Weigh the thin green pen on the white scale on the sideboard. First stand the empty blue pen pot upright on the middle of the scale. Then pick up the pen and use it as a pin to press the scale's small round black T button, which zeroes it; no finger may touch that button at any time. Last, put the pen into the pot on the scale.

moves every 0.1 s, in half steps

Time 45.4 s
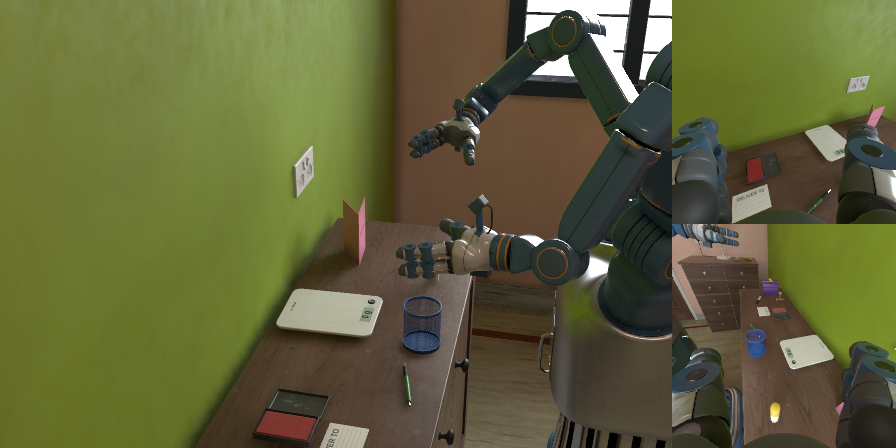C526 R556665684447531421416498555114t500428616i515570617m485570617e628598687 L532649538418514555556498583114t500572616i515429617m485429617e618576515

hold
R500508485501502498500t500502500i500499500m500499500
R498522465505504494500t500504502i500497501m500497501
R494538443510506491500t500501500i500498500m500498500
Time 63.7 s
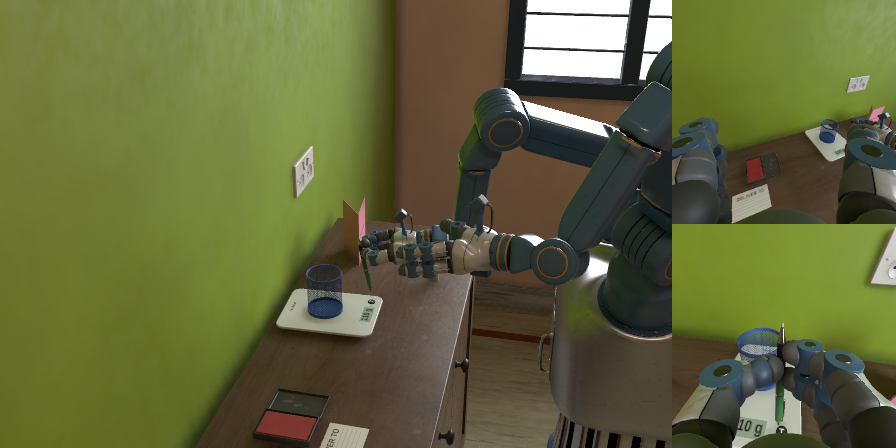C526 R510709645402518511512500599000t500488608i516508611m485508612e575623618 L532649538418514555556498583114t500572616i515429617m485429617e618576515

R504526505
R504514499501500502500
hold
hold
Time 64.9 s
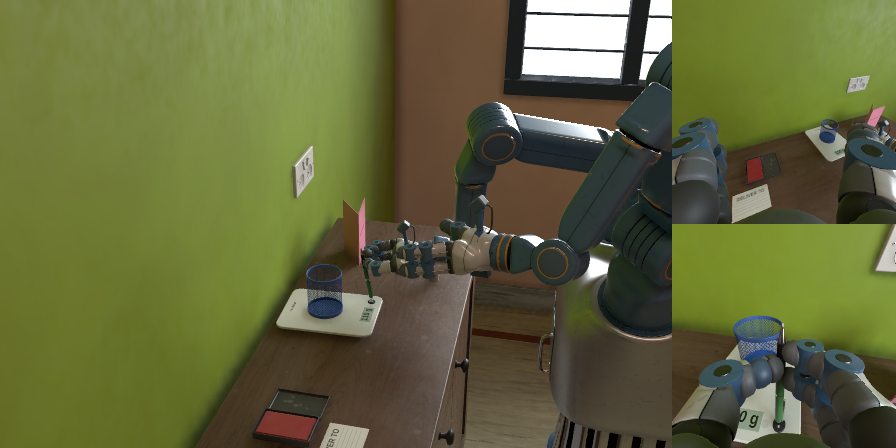C526 R511715645402517511511500599000t500488608i516508611m485508612e572631619 L533649538418514555556498583114t500572616i515429617m485429617e618576515

R502502499
R502502499
hold
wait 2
R502502499
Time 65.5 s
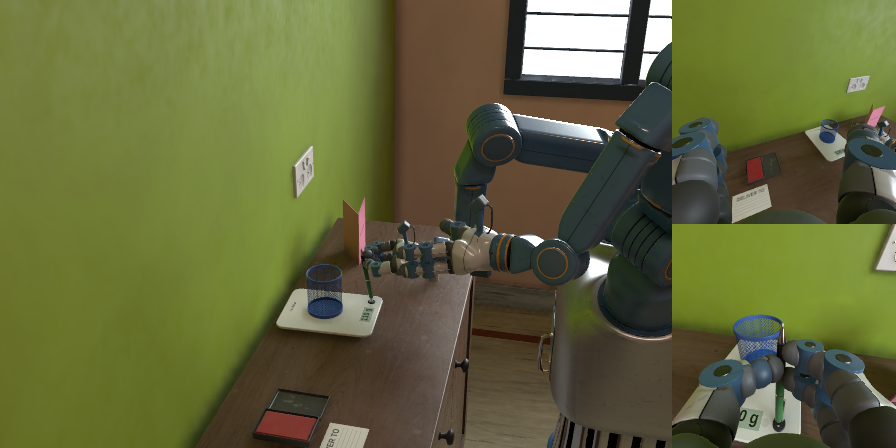C526 R511715645402517511511500599000t500488608i516508611m485508612e572631619 L532649538418514555556498583114t500572616i515429617m485429617e618576515

hold
hold
hold
hold
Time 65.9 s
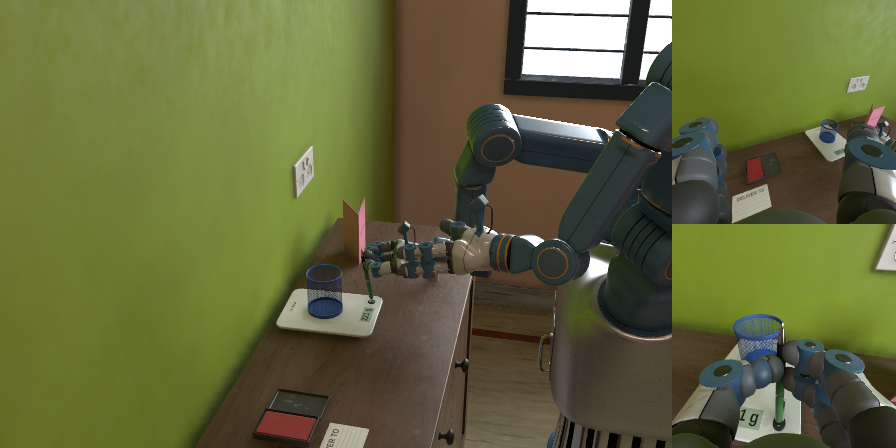C526 R511715645402517511511500599000t500488608i516508611m485508612e572631620 L533649538418514555556498583114t500572616i515429617m485429617e618576515

R500502500
hold
Ri499490491
hold
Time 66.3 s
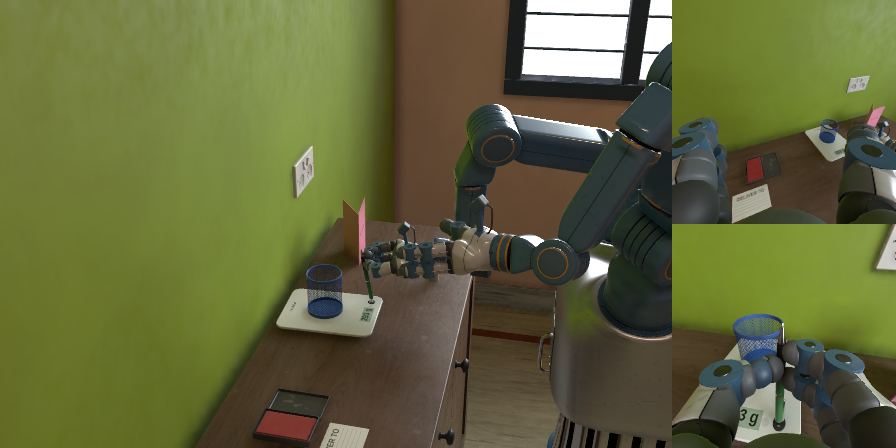C526 R511715645402517511511500599000t500488608i516508611m485508612e572632620 L533649538418514555556498583114t500572616i515429617m485429617e618576515

hold
R498476501
R496450499500498500500e515454493
R491424498e524430491
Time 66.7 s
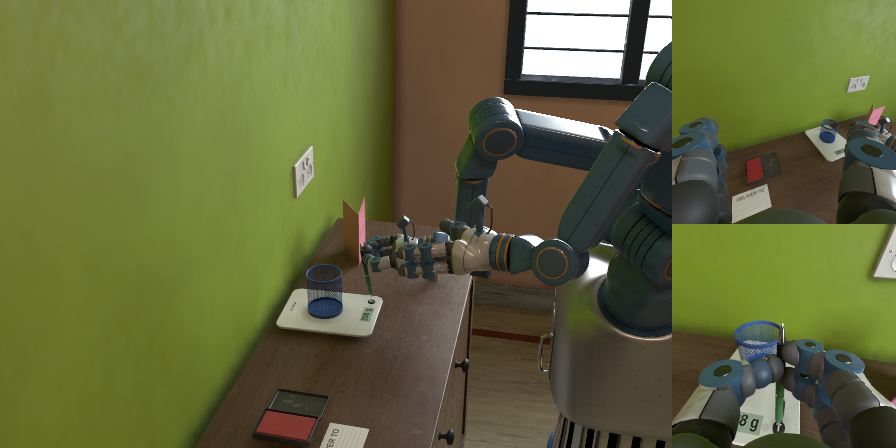C526 R511710645402517510510500599000t500488608i516508611m485508612e573627619 L532649538418514555556498583114t500572616i515429617m485429617e618576515

R488408495499498498500e536414493
R482400495501498498500
R471406494501498498500
R447426489499496498500
